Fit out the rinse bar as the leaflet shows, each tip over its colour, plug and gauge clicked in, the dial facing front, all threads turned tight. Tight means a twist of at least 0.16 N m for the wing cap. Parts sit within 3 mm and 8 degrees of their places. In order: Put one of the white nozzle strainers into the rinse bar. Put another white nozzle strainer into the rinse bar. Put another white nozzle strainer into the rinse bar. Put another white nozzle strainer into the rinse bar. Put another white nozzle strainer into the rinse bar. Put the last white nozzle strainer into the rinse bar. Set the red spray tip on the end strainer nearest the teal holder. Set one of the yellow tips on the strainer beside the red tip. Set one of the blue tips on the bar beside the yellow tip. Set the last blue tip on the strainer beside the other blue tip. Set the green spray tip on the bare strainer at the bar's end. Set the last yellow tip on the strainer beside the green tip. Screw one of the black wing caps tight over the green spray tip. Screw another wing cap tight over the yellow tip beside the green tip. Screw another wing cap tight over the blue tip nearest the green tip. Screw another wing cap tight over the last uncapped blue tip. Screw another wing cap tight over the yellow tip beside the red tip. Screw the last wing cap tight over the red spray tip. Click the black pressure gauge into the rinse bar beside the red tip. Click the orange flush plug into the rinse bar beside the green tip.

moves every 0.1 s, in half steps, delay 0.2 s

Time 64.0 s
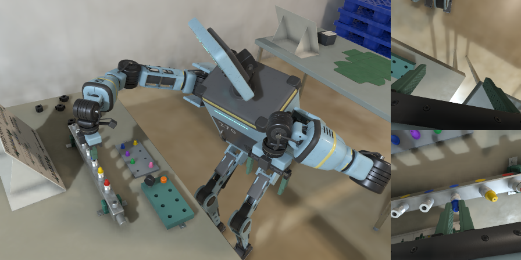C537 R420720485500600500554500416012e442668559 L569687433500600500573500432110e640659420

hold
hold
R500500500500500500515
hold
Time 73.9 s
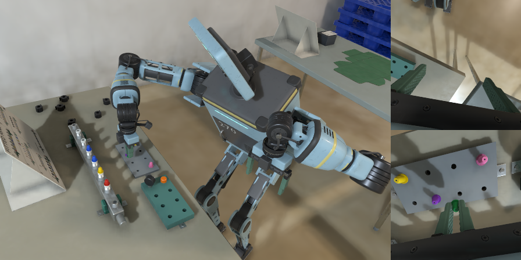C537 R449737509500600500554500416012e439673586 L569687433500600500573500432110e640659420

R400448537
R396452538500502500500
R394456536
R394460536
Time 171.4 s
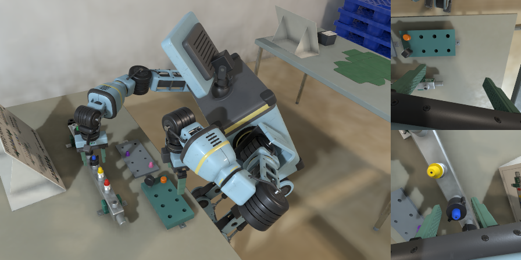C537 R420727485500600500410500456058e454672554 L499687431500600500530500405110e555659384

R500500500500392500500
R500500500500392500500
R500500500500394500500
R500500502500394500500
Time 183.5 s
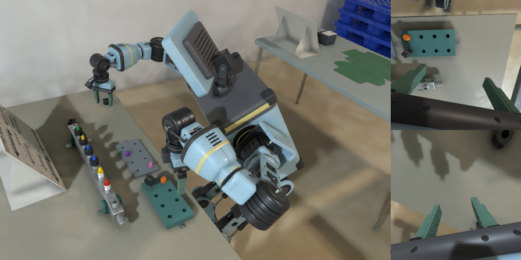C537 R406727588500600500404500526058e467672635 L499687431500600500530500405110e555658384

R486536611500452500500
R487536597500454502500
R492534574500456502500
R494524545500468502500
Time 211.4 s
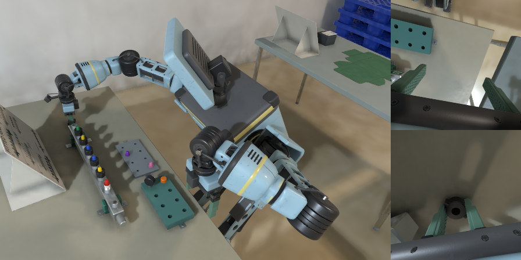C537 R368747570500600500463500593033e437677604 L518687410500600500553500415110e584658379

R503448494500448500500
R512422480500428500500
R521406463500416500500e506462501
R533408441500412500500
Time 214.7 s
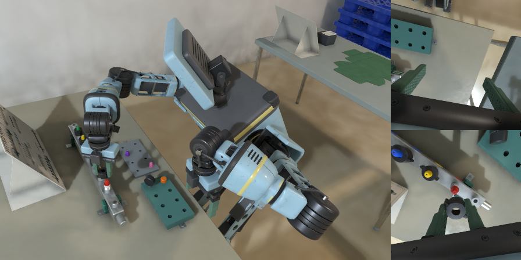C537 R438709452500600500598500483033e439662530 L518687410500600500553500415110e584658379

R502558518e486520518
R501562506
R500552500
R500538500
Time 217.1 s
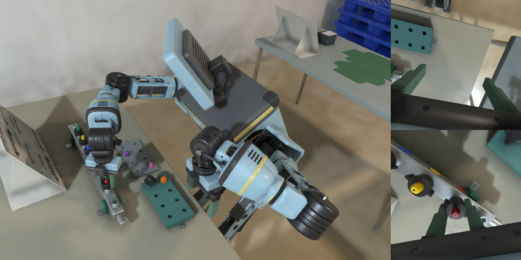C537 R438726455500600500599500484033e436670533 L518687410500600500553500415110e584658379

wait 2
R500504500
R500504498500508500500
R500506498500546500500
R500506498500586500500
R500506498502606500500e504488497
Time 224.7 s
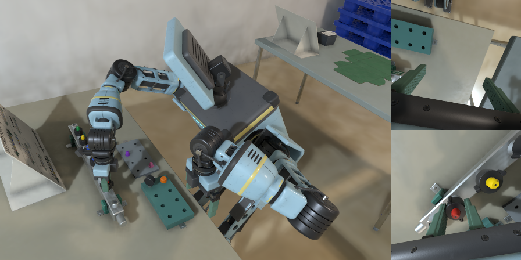C537 R438727455500600499498501600032e441654531 L518687410500600500553500415110e584658379

R501500496502610500500
R501500496502604500500
R501500496502572498500
R501500496502530498526
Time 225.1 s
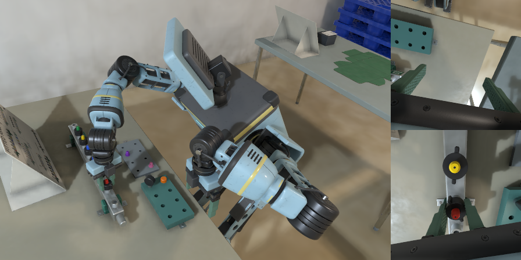C537 R438728455499600499578501563032e444650529 L518687411500600500553500415110e584658379

R501500496500486500500
R502500498500450500500
R500500502502420498500e491514505
R498500502500400498500
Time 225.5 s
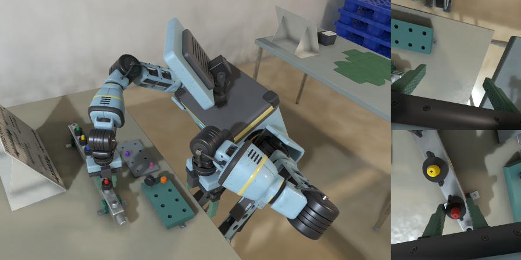C537 R438728455499600499591501540048e445648528 L518687410500600500553500415110e584658379

R500500500498394500500
R500500500500392500500
R500500500500392500500
R500502500498392500500
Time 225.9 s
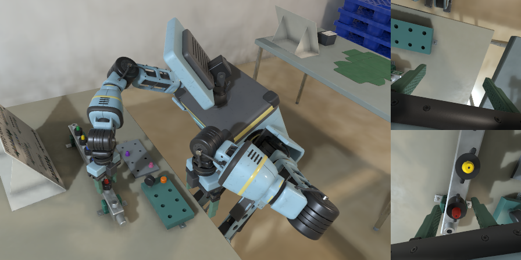C537 R438727455500600499546500589058e442652530 L518687410500600500553500415110e584658379

R500500500498392500500e493514505
R500500500500392500500
R500500500500392500500
R500500500498392500500
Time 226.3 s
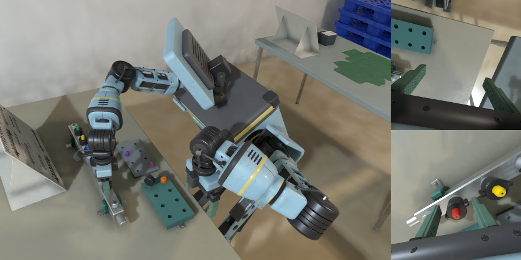C537 R438728455500600500467500595058e440657531 L518687410500600500553500415110e584658379

R500500500498392500500
R500500500498390500500e494512503
R500502500500390500500
R500500500500392500500
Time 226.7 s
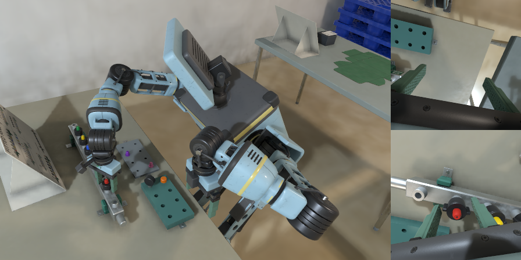C537 R438727455500600500409500542058e438661532 L518687410500600500553500415110e584658379

R500502500500392500500
R498500500500392500500
R500500500498392498500e496510503
R500500500500400498468
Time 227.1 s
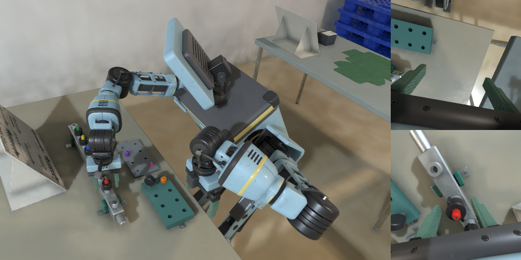C537 R438728455500600500407500463058e437664532 L518687410500600500553500415110e584658379

R500500500500436500500
R500500500500474500500
hold
hold
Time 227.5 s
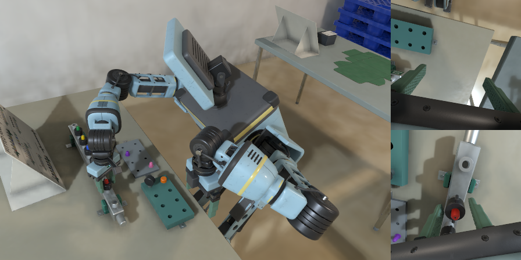C537 R438728455500600500450500413041e437666532 L518687410500600500553500415110e584658379

R498500498498500500500
hold
hold
R498500498500544500500
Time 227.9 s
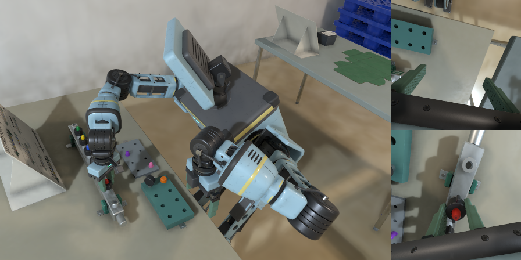C537 R438728455500600500453500412033e436666532 L518687410500600500553500415110e584658379

R498500498500590502500
R498500498502608502500
R500500498502610500500e506484497
R500500498502610500500
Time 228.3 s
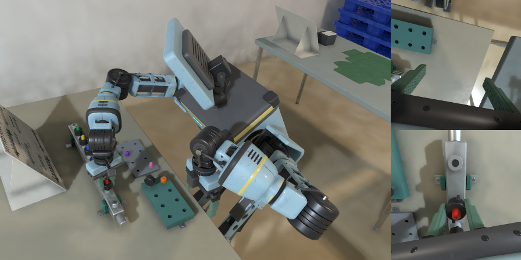C537 R438728455500600500422500438033e437666533 L518687410500600500553500415110e584658379

R500500500502610500500
R500500500502608500500e508480497
R500500500502608500500
R500500498502608500500
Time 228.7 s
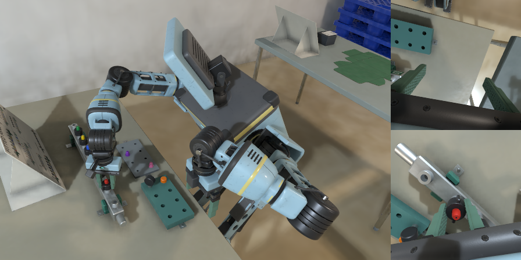C537 R438728455500600500401500513033e437663532 L518687410500600500553500415110e584658379

R500500498502608500500
R502500498500608500500
R502500498500608500500
R502500498502606500500e513476492
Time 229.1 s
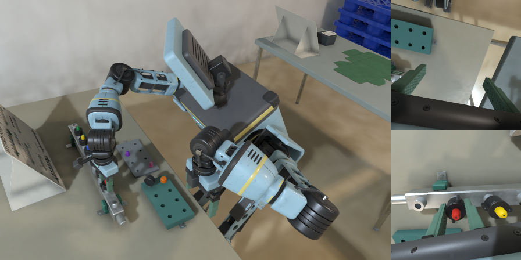C537 R438728455500600500433500574033e439659531 L518687410500600500553500415110e584658379

R502500498502606500500
R502500498502608500500
R502500498502608500500
R502500498502608500500
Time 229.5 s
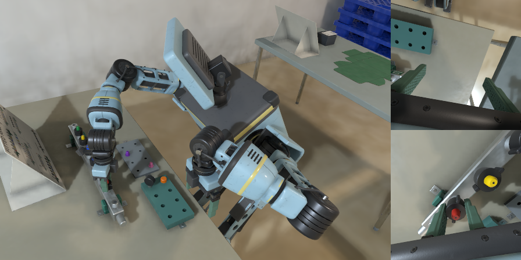C537 R438728455500600500516500599033e441655531 L518687411500600500553500415110e584658379

R501498496502600500500
R501498496502564500500
hold
R498498500500508500504
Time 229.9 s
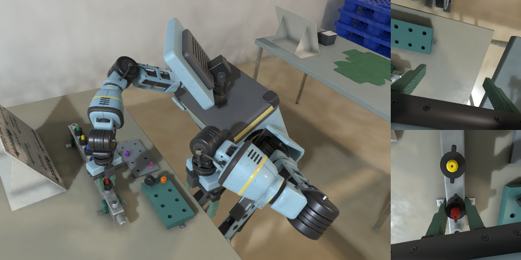C537 R438728455500600500577500563033e443651529 L518687410500600500553500415110e584658379

hold
hold
hold
hold
R498500500500502500525
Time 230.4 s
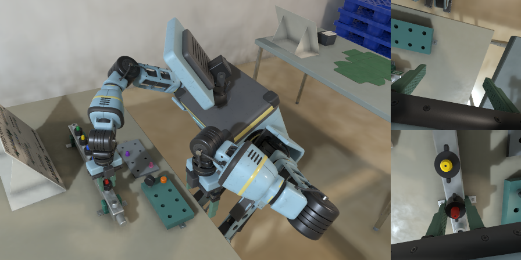C537 R438728455500600500580500559033e444650529 L518687410500600500553500415110e584658379

hold
hold
hold
R500496500
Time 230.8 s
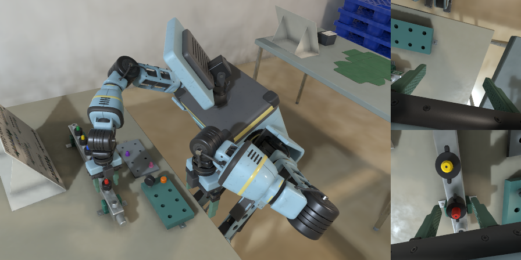C537 R438728455500600499581500559058e444650529 L518687410500600500553500415110e584658379

R500490500
R500484500500482500500
R500478500500450500500
R500476500500420500500e497500506
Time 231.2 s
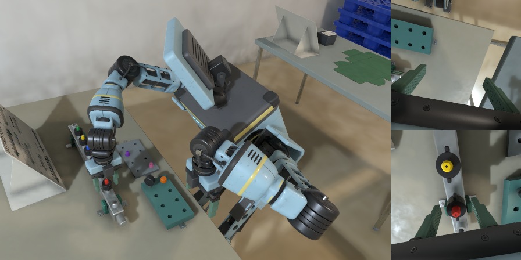C537 R438726455500600500580500560058e444650529 L518687410500600500553500415110e584658379

R500476502500400500500
R506476503498388500500
R513478506498384500500
R521480509500384500497
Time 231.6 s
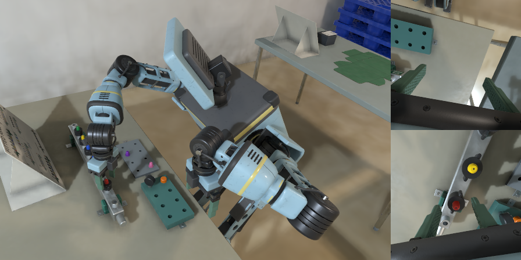C537 R438721455500600500530500595058e443650531 L518687410500600500553500415110e584658379

R528484512500384500497
R534486516498384500500e492500517
R539488517498386500500
R541490519500384500500
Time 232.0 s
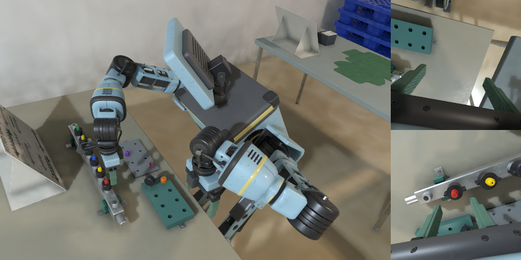C537 R442718457500600500456500590055e440652534 L518687410500600500553500415110e584658379

R541496519500384500500
R543498519500384498500
R543498521500386500500e493506511
R541502521500386500500
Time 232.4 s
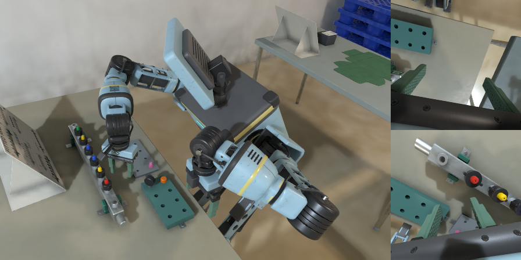C537 R451716461500600500403500525055e438654538 L518687410500600500553500415110e584658379

R541504519500386500500
R543506519500386498500
R541508519500384498500e494514503
R541512519500384500500
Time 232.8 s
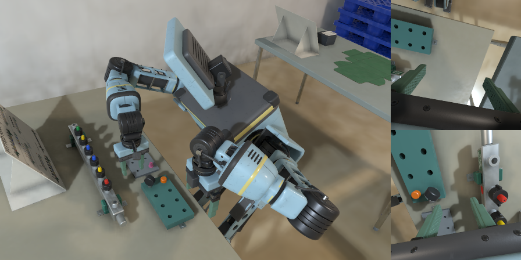C537 R461716466500600500424500435055e437656539 L518687410500600500553500415110e584658379

R541514519500386500500
R536518515500386498500
R530522514500384498500e494526497
R524524511500384500500e495526495
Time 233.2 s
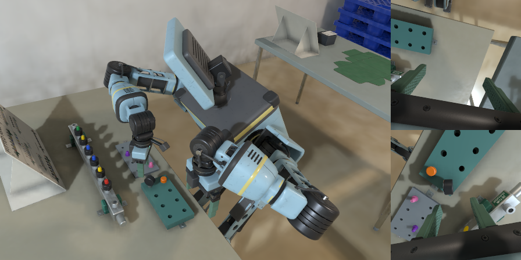C537 R470719470500600500499500400055e435661539 L518687410500600500553500415110e584658379

R517524508500384500500e495528495
R511522505500392500500e496524497
R504518503500406500500e496522499
R502514502500434500500e498514498
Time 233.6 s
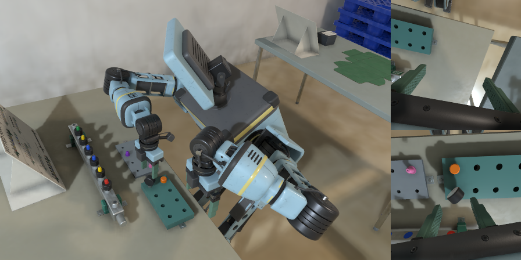C537 R474723472500600500568500427055e434667538 L518687410500600500553500415110e584658379

R500508500500470498500
hold
R500500500500500500500
hold
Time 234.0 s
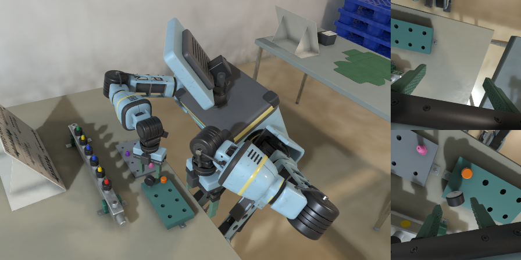C537 R475726472500600500595500468055e433670538 L518687410500600500553500415110e584658379

hold
R498512500500498500500
R498528500
R498542500500498500500
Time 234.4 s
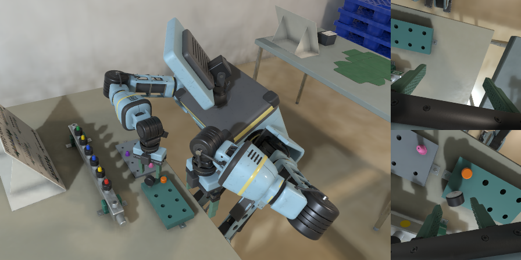C537 R475726472500600500595500468055e433670538 L518687410500600500553500415110e584658379

R500546500
R502538500
R500526500
R500514500
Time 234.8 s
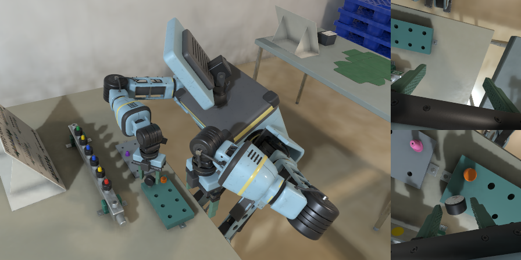C537 R475734472500600500595500470055e433674538 L518687410500600500553500415110e584658379

R500508500
hold
hold
R500498500500500500460
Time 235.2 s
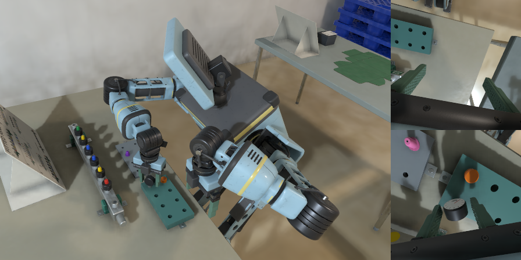C537 R475738472500600500595500470055e433677538 L518687410500600500553500415110e584658379

R500498500500500500460
R500500500500500500460
R500500500500500500490
R500498500500502500490
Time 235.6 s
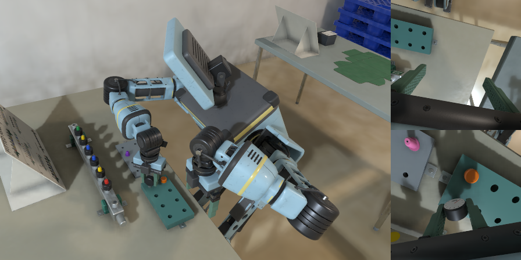C537 R475738472500600500595500470039e433677538 L518687410500600500553500415110e584658379

R500480500500510500490
R497458496500520500500
R488444483500528500500
R473440467500532500500
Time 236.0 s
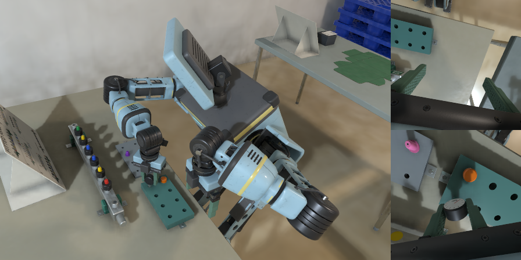C537 R475735472500600500594500465039e433676538 L518687410500600500553500415110e584658379

R457442447500534500500e515466476
R445444433500534500500e520470465
R440450425500534500500e523472461
R438458426500534500500e528480450
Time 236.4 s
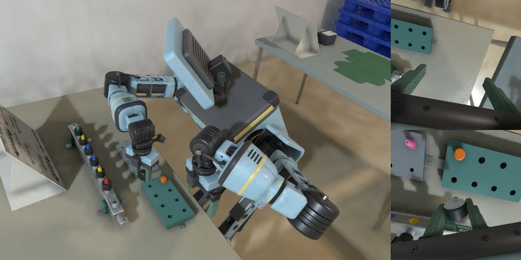C537 R468722463500600500582500443039e435669535 L518687410500600500553500415110e584658379

R435464424500534502500
R438474426500534502500
R450490440498530502500
R464504456498524502500
